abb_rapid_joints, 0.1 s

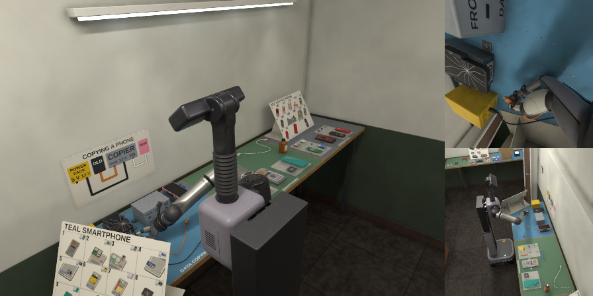R joints 79 31 68 104 23 23 61, 505 110 53, 55 83 0, 0 0 -100, 2, tips 12 32 105, 20 45 106, 6 48 105, -8 36 47. Torso joints 813. Base. Camera -450 508 917, 63 -64 -44, -72 -69 -5
MoveAbsJ [78.8,31.4,68.3,104.2,23.1,23.0,60.8], vmax, fine, tool0;
g_MoveTo 2.0;
Set_thumb [12.4,31.7,105.0];
Set_index [20.0,44.9,106.4];
Set_middle [5.6,47.8,105.0];
Set_ring [-8.2,35.9,47.1];
Set_torso [812.9];
Set_base [0.0,0.0,0.0];

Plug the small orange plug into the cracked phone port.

MoveAbsJ [81.1,30.4,66.3,102.5,27.4,20.4,60.5], vmax, fine, tool0;
g_MoveTo 0.0;
Set_thumb [15.4,51.7,97.0];
Set_index [17.3,33.7,102.2];
Set_middle [5.2,41.6,102.1];
Set_ring [-8.2,36.0,47.1];
Set_base [0.0,0.2,0.0];
